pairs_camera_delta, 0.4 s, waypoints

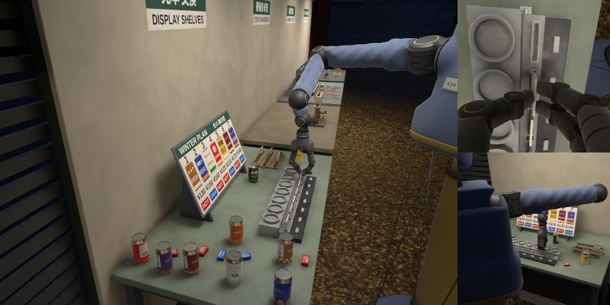R 364 92 1591, 6 93 37, 94 7 -34, 0, tips 0 -10 174, 15 11 176, -15 11 177. Base. Camera 797, -1 -92 -38

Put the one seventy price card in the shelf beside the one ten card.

position x=+0 y=+4 z=+2 rotation rx=-0.4 ry=+0.1 rz=-0.2 grip=+1 thumb thumb_x=+0 thumb_y=+20 thumb_z=-11 index index_x=+0 index_y=-18 index_z=-8 middle middle_x=+0 middle_y=-15 middle_z=-6 | base forward=+0 left=+0 turn_left=+0.0
